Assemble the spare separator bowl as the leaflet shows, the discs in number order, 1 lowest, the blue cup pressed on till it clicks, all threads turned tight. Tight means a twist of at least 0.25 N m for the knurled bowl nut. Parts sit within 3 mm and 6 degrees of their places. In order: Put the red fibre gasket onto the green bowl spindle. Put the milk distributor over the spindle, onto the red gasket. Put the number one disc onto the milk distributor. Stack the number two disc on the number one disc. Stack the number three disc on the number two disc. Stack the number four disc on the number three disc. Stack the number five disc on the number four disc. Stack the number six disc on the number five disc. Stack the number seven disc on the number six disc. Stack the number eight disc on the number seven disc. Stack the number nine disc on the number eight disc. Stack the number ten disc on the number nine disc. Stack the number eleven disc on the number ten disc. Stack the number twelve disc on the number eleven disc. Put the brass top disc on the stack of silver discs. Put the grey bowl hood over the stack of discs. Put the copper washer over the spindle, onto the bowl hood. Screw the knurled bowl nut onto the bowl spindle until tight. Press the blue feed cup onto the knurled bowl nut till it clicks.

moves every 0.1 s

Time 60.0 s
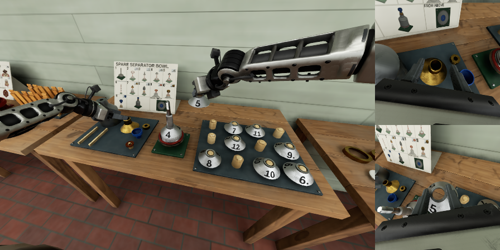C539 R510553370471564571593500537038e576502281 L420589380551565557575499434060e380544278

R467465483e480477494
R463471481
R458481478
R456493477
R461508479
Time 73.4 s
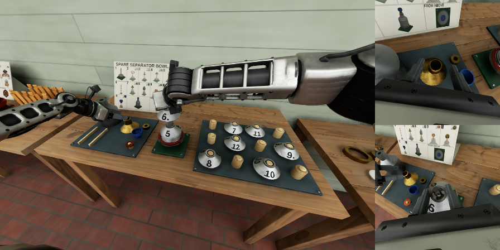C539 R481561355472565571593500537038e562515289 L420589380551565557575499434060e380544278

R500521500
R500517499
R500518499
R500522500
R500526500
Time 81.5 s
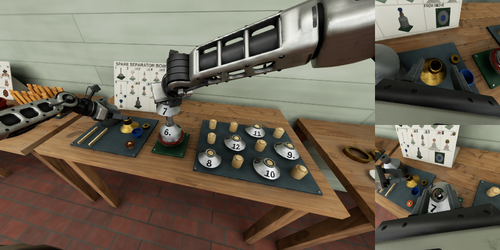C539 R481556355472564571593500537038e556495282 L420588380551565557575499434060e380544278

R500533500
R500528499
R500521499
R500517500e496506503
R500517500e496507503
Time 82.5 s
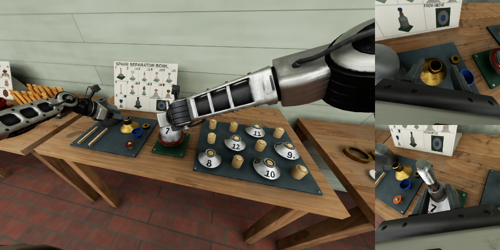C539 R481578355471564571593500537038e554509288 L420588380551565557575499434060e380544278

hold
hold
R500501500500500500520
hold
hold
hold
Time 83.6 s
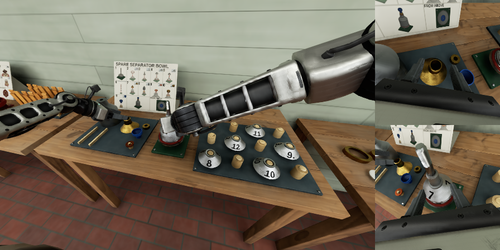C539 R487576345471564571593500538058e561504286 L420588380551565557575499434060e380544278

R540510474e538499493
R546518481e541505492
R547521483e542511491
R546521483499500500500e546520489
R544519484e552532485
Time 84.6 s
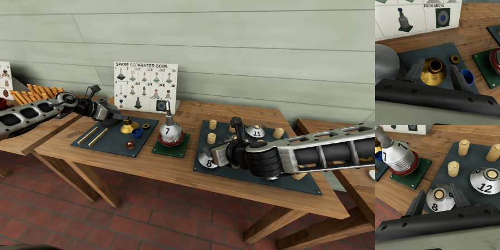C539 R523590328471564571593500538058e600521273 L420589380551565557575499434060e380544278

hold
hold
R498509502e500514502
R496518505500501500500e500525504
R498519504e499525503
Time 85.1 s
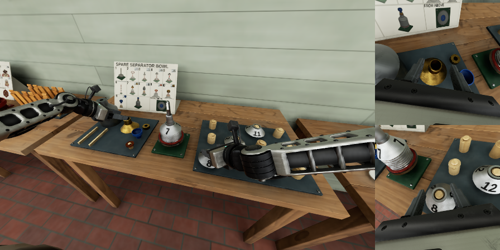C539 R522595329472565571593500537058e600526274 L420589380551565557575499434060e380544278

R499514502e498516502
R500508501e499507501
hold
hold
hold
R500500500500500500460
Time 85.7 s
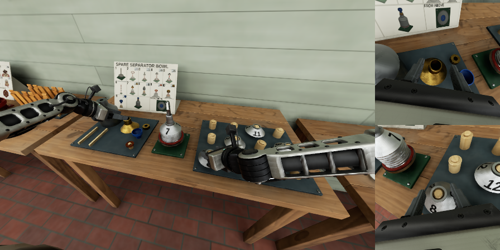C539 R522598329472565571593500537058e600530275 L420589380551565557575499434060e380544278

R500500500500500500460
R500500500500500500460
R500500499500500500490
R500493500500500500490
R500482500500500500490
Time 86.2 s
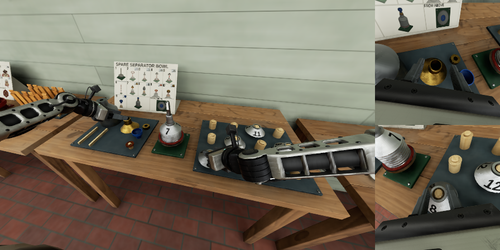C539 R522598329472565571593500537038e600530274 L420589380551565557575499434060e380544278

R498469502e499476498
R494460504e495466499
R487455507e490463501
R481453511e484464503
R478452514e480465503
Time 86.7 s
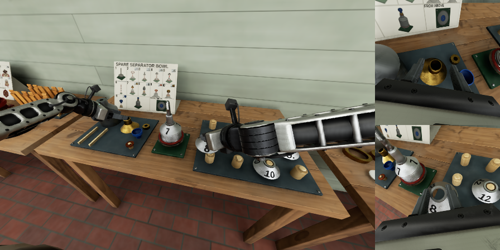C539 R517576333472565571593500537038e596513274 L420588380551565557575499434060e380544278

R476452515e478466502
R476452515e478469500
R477453514e478472499
R475454515e476476500
R472457517e472481503
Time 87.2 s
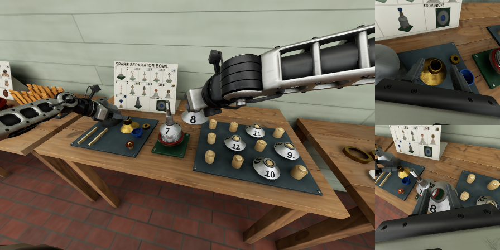C539 R504550341472565571593500537038e584497275 L420588380551565557575499434060e380544278

R466467521e466489508
R459481525e458498514
R458497526e456507517
R462512523e459513516
R474521516
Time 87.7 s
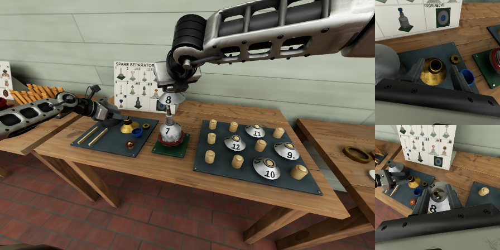C539 R484542353472565571593500537038e563496282 L420588380551565557575499434060e380544278

R489525508
R498520502
hold
hold
R501500500
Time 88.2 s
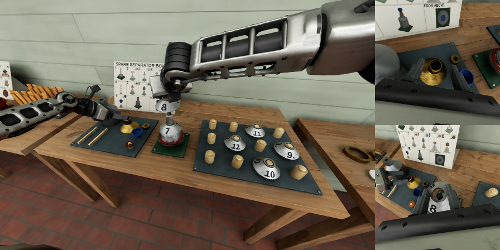C539 R481550355472564571593500537038e559500284 L420588380551565557575499434060e380544278

hold
hold
R500510500
R500521499
R500529499
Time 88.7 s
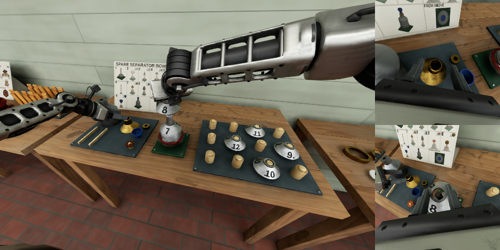C539 R481554355472564571593500537038e559502285 L420588380551565557575499434060e380544278

R500532499
R500528499
R500521500e497508503
R500516500
R500515500
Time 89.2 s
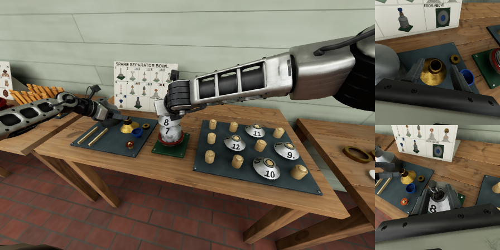C539 R481568355472564571593500537038e558509288 L420588380551565557575499434060e380544278

R500518500
R500520500
R500518500
R500512500
R500506500
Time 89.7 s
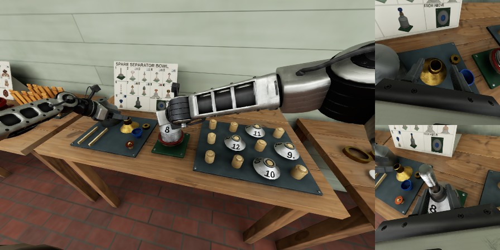C539 R481577355472564571593500537038e558514289 L420588380551565557575499434060e380544278

hold
hold
R500501500500500500519
hold
hold
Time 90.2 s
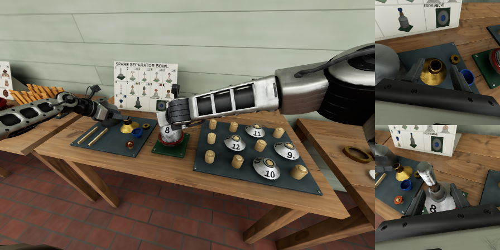C539 R481577355472564571593500537057e558515289 L420588380551565557575499434060e380544278

hold
R503498494
R507494485
R514491475e518484494
R523490468
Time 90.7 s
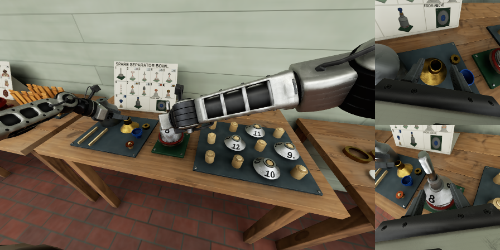C539 R484575349472564571593500537057e562511288 L420588380551565557575499434060e380544278

R534494472
R545501485
R552506495e545498485
R554508498e543499482
R553507499e543501479
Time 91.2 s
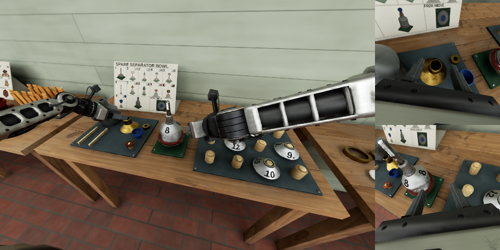C539 R510576340472564571593500537057e585509280 L420588380551565557575499434060e380544278

R553508499e543504476
R553508499e540504474
R552508498e538509472
R552507499e542519467
R553508499e538520465
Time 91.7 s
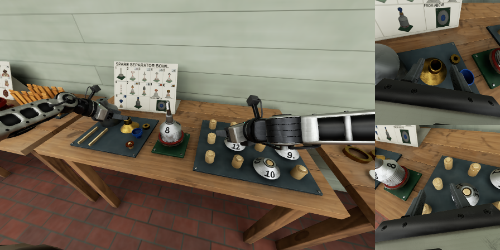C539 R539580339472564571593500537057e607514265 L420589380551565557575499434060e380544278

R553508499e533518464
R552507498e526512465
R553507499e523510464
R553507499e519510466
R553508499e514508471
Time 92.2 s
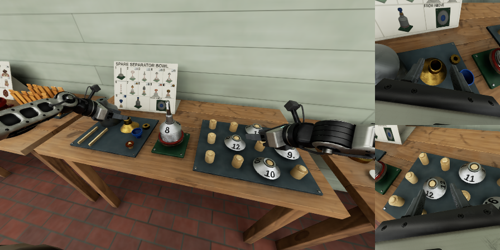C539 R567584338472564571593501537057e621521246 L420588380551565557575499434060e380544278

R553508499e512508472
R553507499e510512474
R552507499500499499500e508513477
R551508498e506514481
R549507498
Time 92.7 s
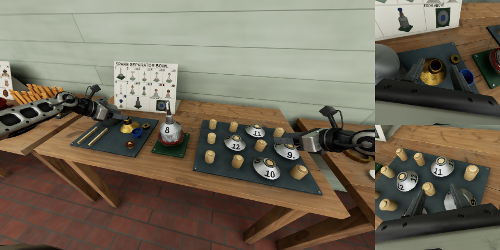C539 R596588337472564571593500537057e626527233 L420588380551565557575499434060e380544278

R542506499
R532504499
R519503500
R508501500
hold
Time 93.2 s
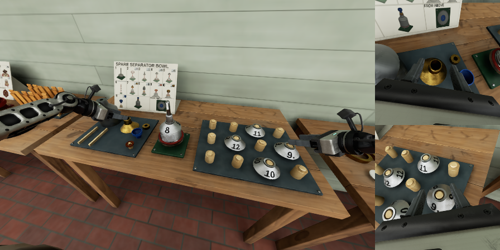C539 R608590336472564571593500537057e626531229 L420588380551565557575499434060e380544278

hold
R498509502
R497518505
R498520504
R499515502
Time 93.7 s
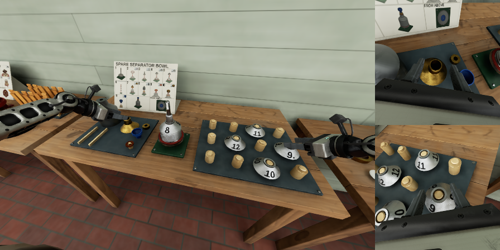C539 R607596338472565571593500537057e626533232 L420588380551565557575499434060e380544278

R499508500
R500503500
hold
R500500500
R500500500499500500460
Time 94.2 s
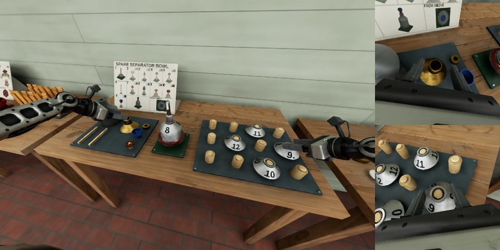C539 R607597338472565571593500537056e626534232 L420588380551565557575499434060e380544278

R500500500500500500460
R500500500500500500460
R500500500500500500490
R500498500500500500490
R500487500500500500490
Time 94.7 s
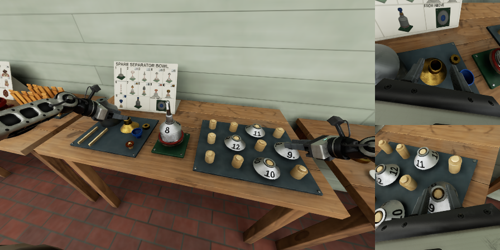C539 R607597338472565571593500537038e626534232 L420588380551565557575499434060e380544278

R498475500
R489468501
R478466503
R465470505e498480506
R454476506e495479515
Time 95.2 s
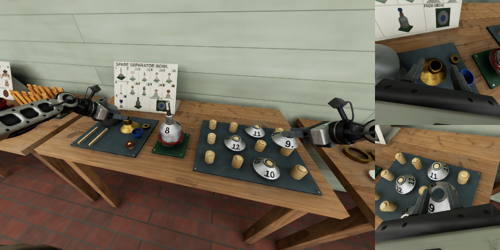C539 R598582339472565571593500537038e626527232 L420589380551565557575499434060e380544278

R449479507e493478519
R449480506
R449479506
R449480506
R449479507
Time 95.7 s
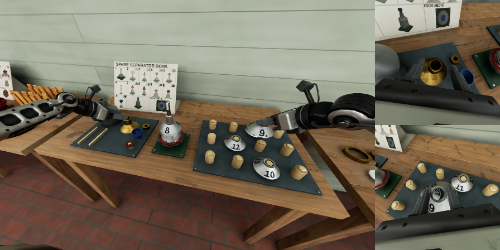C539 R571571343472565571593499537038e621517244 L420589380551565557575499434060e380544278

R449479507e483485528
R449479507e479484530
R449479506e477484529
R449479506e474485529
R449480506e471485529
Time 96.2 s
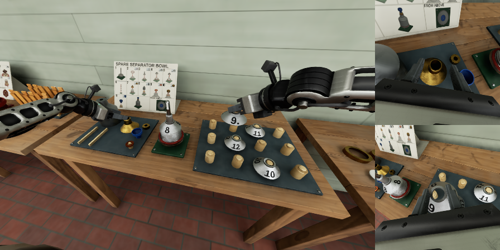C539 R540558347472565571593500537038e610509259 L420588380551565557575499434060e380544278

R450479507e468485528
R450479507501500500500e466485526
R449479506e463485524
R449480506e460486522
R449480506e459487519
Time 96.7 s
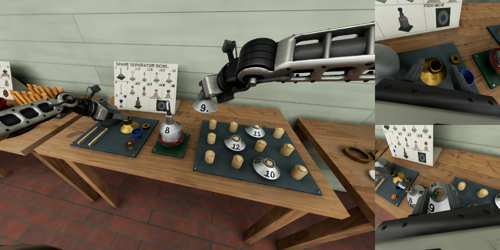C539 R513547351472565571593499537038e591501273 L420589380551565557575499434060e380544278

R449480506
R448485506
R448491507
R450502507
R457512505e458506511
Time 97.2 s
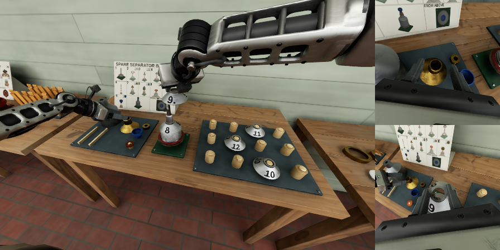C539 R485544355472565571593500537038e567499282 L420589380551565557575499434060e380544278

R473519503e473507507
R490520501
R500514500
hold
R500500500
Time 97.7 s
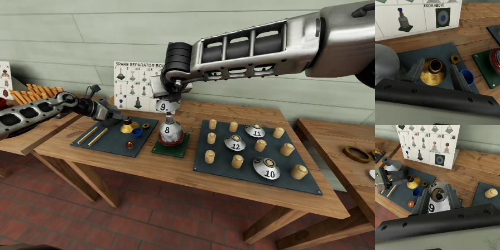C539 R481550355472564571593500537038e560502285 L420588380551565557575499434060e380544278

hold
R500502500
R501512499
R501524498499500500500
R500531499
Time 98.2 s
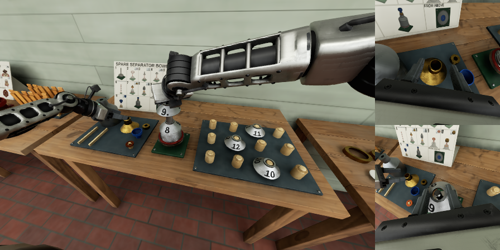C539 R481555355472565571593500537038e560504286 L420588380551565557575499434060e380544278

R500534499
R500528499
R500520500
R500518500e497508503
R500520500e496508503
